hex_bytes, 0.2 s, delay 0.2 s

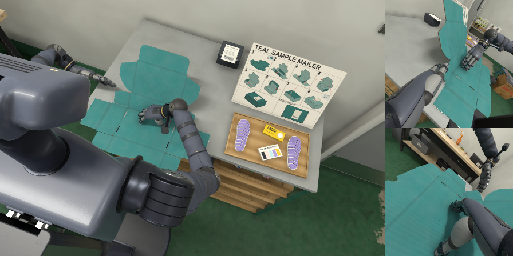R -85 1022 540, -3 100 2, -96 -3 29, 96, tips 15 -13 123, 21 106 124, 5 106 125, -13 107 122, -28 101 104. L -357 956 653, 27 53 -81, -87 -22 -44, 29, tips 55 -104 74, 27 -143 96, 4 -153 102, -18 -145 97, -40 -122 86. Base. Camera 1856, 8 88 46, 100 -10 0

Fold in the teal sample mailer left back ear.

8008008008008008000008008008008008008007F080A7FF80080080080080080080F81E90C8047EA80AB16800800800800800800800800800800800800800800800801800803
